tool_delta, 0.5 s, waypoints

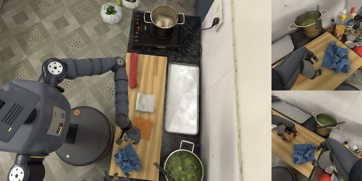R -67 1088 -115, -14 93 34, 99 14 3, 17, tips 15 25 125, 16 70 125, 7 43 74, -10 41 66, -21 39 60. L -22 1158 54, -29 92 -25, -93 -21 31, 17, tips 15 -24 125, 15 -69 125, 7 -44 75, -10 -40 66, -22 -39 60. Base. Camera 2007, 1 95 31, 100 -1 0

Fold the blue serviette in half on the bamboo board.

R500500500500500500499t500500500i500500500m500499500r500500500l501500499 L508497556500489500501t500500500i500500500m500500500r500500500l500500500 B500500501
